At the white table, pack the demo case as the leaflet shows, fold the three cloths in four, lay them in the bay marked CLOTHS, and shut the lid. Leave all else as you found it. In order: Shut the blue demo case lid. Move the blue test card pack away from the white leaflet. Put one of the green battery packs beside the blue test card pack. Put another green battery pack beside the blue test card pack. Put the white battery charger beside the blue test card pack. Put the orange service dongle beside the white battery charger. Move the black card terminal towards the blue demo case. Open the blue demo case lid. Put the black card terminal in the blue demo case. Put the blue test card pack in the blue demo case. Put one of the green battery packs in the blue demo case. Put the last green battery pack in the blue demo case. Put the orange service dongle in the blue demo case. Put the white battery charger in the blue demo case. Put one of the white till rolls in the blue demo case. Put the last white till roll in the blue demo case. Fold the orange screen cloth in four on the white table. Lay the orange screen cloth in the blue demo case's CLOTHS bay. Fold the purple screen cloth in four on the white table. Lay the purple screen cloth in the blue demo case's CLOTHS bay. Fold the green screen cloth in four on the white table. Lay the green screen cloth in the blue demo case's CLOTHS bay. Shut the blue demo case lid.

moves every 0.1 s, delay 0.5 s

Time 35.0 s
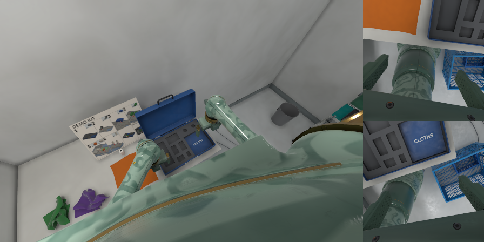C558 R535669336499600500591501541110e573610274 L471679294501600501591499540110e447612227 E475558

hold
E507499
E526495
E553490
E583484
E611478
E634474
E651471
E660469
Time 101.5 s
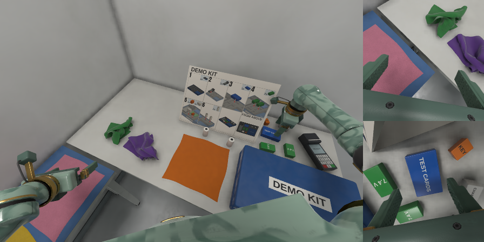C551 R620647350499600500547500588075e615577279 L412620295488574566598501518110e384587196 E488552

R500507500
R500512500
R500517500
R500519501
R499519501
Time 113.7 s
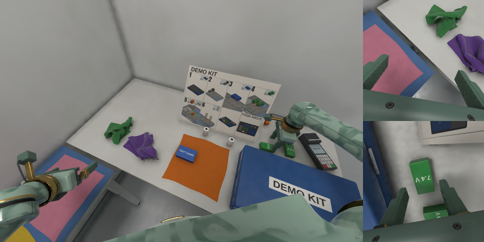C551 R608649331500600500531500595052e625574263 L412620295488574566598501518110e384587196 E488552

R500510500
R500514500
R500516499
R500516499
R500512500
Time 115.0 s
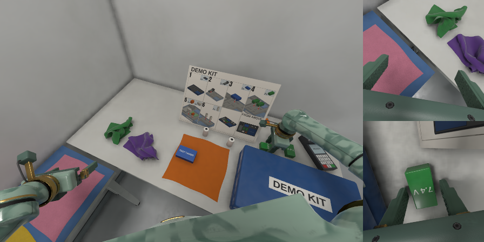C551 R608660331500600500531500595052e620581264 L412620295488574566598501518110e384587196 E488552

R500499500500500500497
hold
R500499500500500500497
hold
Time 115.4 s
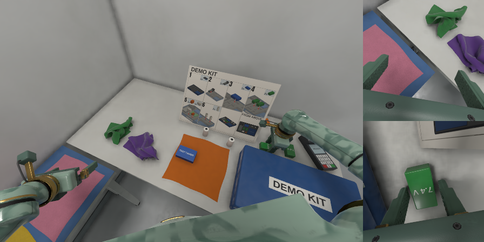C551 R608660331500600500531500595049e620581264 L412620295488574566598501518110e384587196 E488552

R500500500500500500497
hold
R500500499500500500497
hold
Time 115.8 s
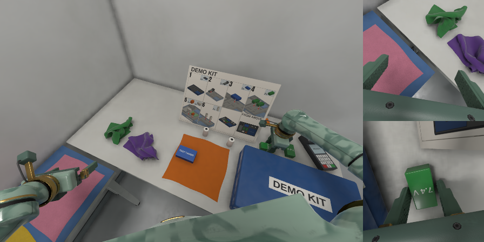C551 R608660331500600500531500595040e620581264 L412620295488574566598501518110e384587196 E488552

R500500500500500500497
hold
hold
R500493500
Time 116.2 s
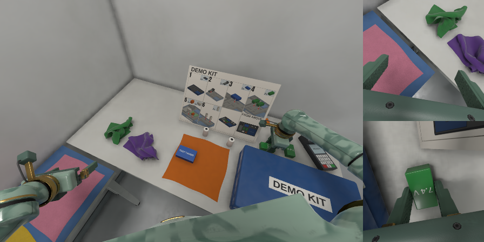C551 R608660331500600500531500595037e620581264 L412620295488574566598501518110e384587196 E488552

R500485500
R500474499
R500463497
R500458493
R499457489
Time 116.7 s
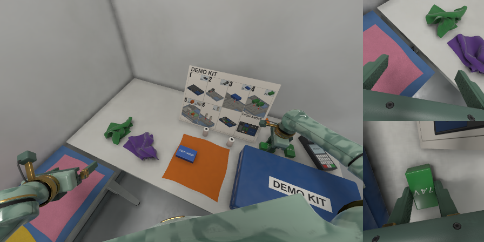C551 R608660331500600500531500595036e620581264 L412620295488574566598501518110e384587196 E488552

R495461486e517463493
R489468483500501501500e514464493
R478479481e508473498
R468489480499501500500
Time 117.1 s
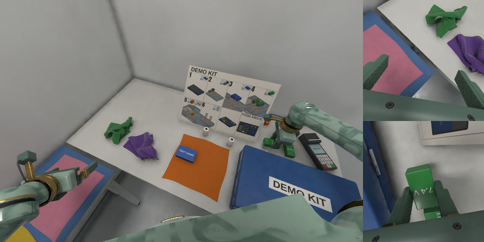C551 R608647331501600500531500595036e625574263 L412620295488574566598501518110e384587196 E488552

R462496481500502500500
R460499481
R460500481500502501500
R458500481
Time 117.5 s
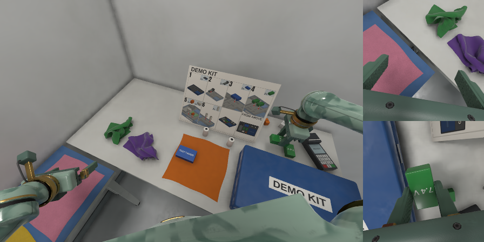C551 R604631324500600501532499595036e632558261 L412620295488574566598501518110e384587196 E488552

R459499481499502500500
R459500482499502500500
R459501484500502501500
R458502486e478534511
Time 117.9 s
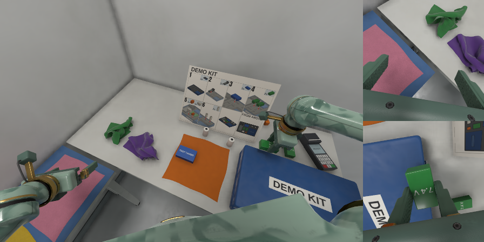C551 R590630317501600501534499594036e632557261 L412620295488574566598501518110e384587196 E488552

R457504491500501500500e471536515
R456505496500501500500e467532520
R456506499e465528521
R456508500500501501500e463526520
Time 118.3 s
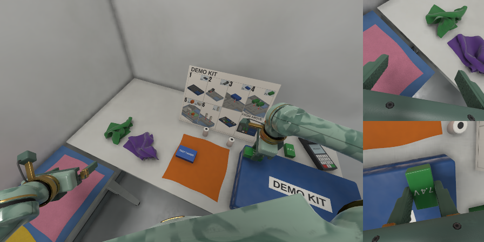C551 R571630309501600500536500593036e627569264 L412620295488574566598501518110e384587196 E488552

R455508500e461523519
R455507500500501500500e460519518
R455507500e459516516
R456507500500501501500e460514513
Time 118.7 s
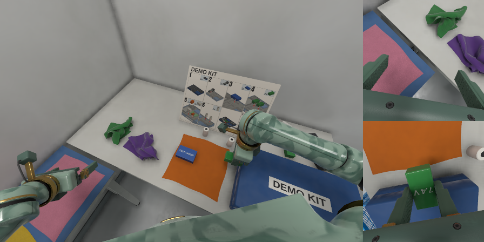C551 R549632305500600500538499593036e615583271 L412620295488574566598501518110e384587196 E488552

R457507500e460513510
R456507501e459511508
R456507501500501501500e458508506
R456508500e458507503
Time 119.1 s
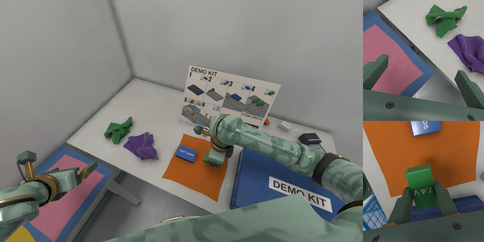C551 R529636305501600500539500592036e598594280 L412620295488574566598501518110e384587196 E488552

R463512500e464508498
R471519500
R483528499
R493533500
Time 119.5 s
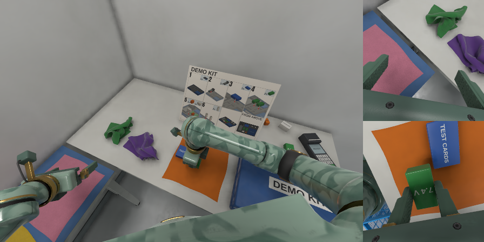C551 R512639306500600500540500592036e580599285 L412620295488574566598501518110e384587196 E488552

R499530500
R501523500
R502514500
R501507499
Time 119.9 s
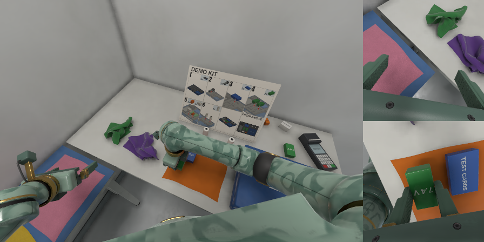C551 R494646306500600500540500591036e563603285 L412620295488574566598501518110e384587196 E488552

hold
hold
hold
R501500500500501500516
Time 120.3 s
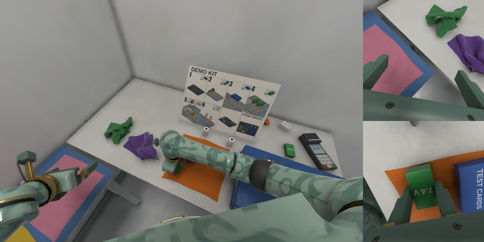C551 R493658306500600500541500591036e561605281 L412620295488574566598501518110e384587196 E488552

hold
hold
R500500500
hold
hold
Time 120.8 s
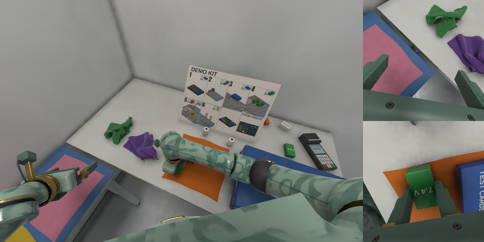C551 R493659306500600500540500591036e561606281 L412620295488574566598501518110e384587196 E488552

R500493500
R500485500
R501474500
R503466499
R510467500500502500500
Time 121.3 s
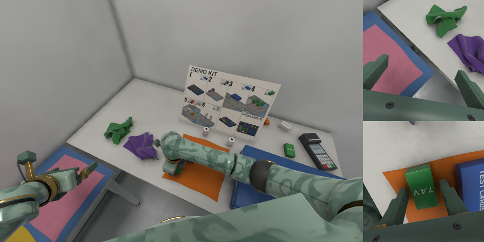C551 R493659306500600500541500591052e561606281 L412620295488574566598501518110e384587196 E488552

R519472500500505500500
R531480500500509500500
R539487500501511500500
R544491500501511501500e541495492
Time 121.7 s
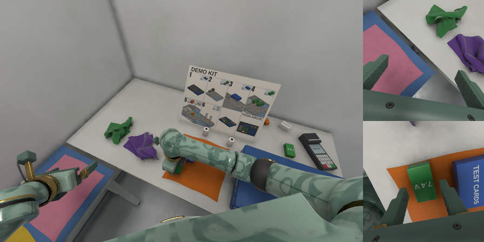C551 R493653306500600500541500591052e562605282 L412620295488574566598501518110e384587196 E488552

R545492499500512501500e542494488
R545492499500512501500
R545492500501512501500
R545492500501512500500
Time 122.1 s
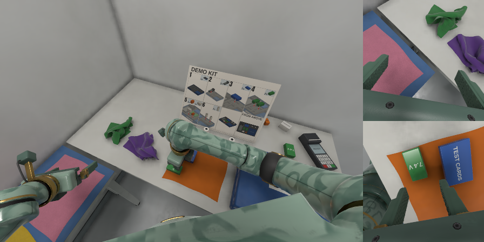C551 R502640306499600501548499588052e570602285 L412620295488574566598500518110e384587196 E488552

R545492499500512500500e540483483
R544493499500512501500e539482480
R544493500501511501500e539477479
R544492501501511500500e538472480
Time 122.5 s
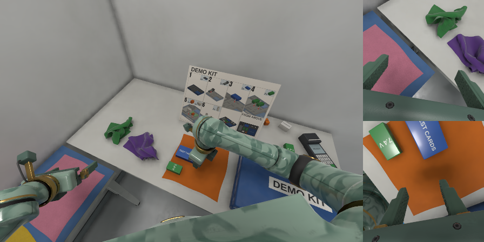C551 R521637306497600503563500578052e589599281 L412620295488574566598500518110e384587196 E488552

R544493502501512500500e535469479
R544495504501513500500e532466480
R545497507501514500500e529463481
R544499510501514500500e525462484
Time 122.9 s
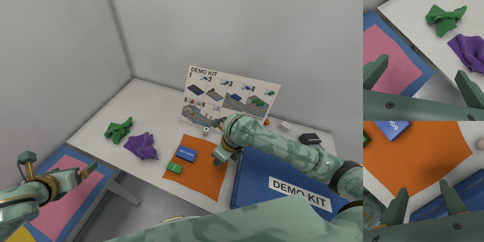C551 R538633306497600504575500566052e607591273 L412620295488574566598500518110e384587196 E488552

R544500511501514500500e521460488
R543500511501515500500e518457492
R543500512502515500500e514457494
R542500513502514500500e508480486
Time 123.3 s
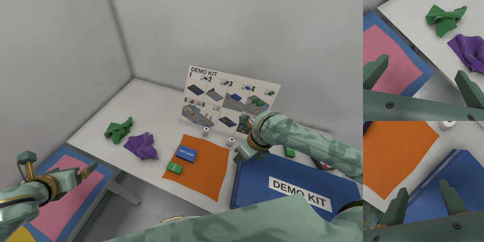C551 R561630306497600507587500549052e623577263 L412620295488574566598500518110e384587196 E488552

R543501512501514500500e502508477
R545501511501515500500e500516475
R546501511501516500500e499513480
R545501510501516500500e499509486
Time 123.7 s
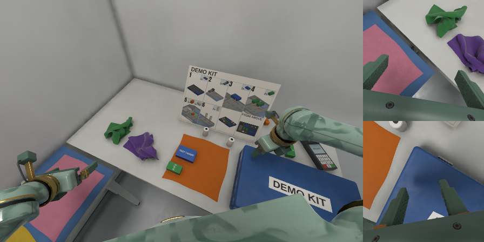C551 R580630311498600509596499528052e633559258 L412620295488574566598500518110e384587196 E488552

R544501510501515499500
R542503511501514499500
R540506510501514500500
R533515508501511500500
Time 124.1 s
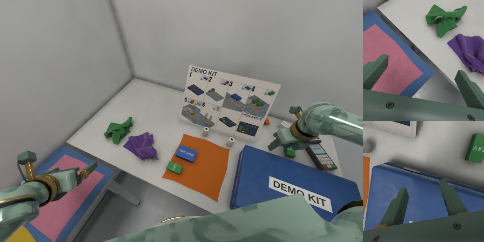C551 R600630316500599511600500506052e634557250 L412620295488574566598500518110e384587196 E488552

R523525507501508500500
R514533505501505499500e494515509
R509536504500503499500
R505530502500502500500
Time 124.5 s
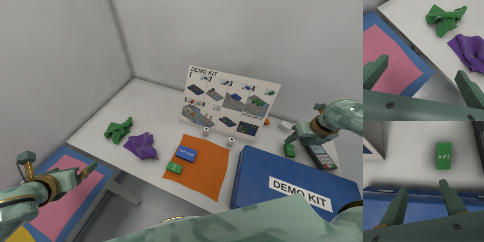C551 R619631321502599513599500483052e634559246 L412619295488574566598501518110e384587196 E488552

R502519501
R499509500
R499503500
hold
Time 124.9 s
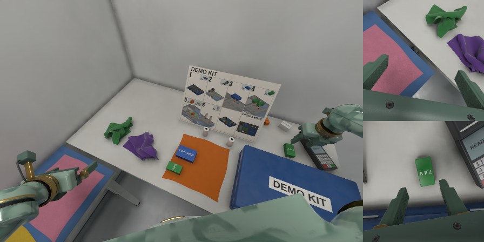C551 R631641325504599513596500470052e633563249 L412620295488574566598501518110e384587196 E488552

hold
R499502500
R500506500
R500510500
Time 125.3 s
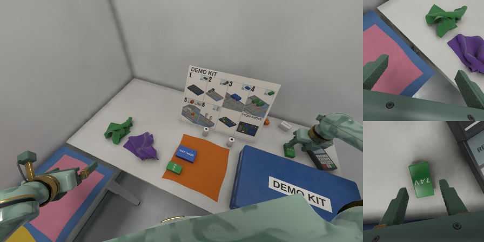C551 R632650325504599513595500469052e630569251 L412620295488574566598501518110e384587196 E488552

R500514501
R501516501
R501515501
R500511501
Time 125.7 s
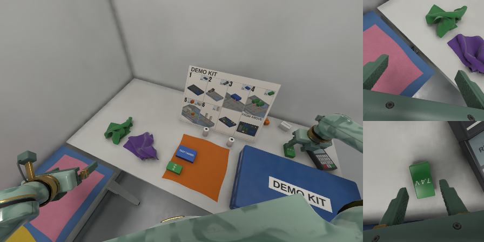C551 R632651326504599513595500469052e630569251 L412620295488574566598501518110e384587196 E488552

R500506501
R500503499
hold
R500500500
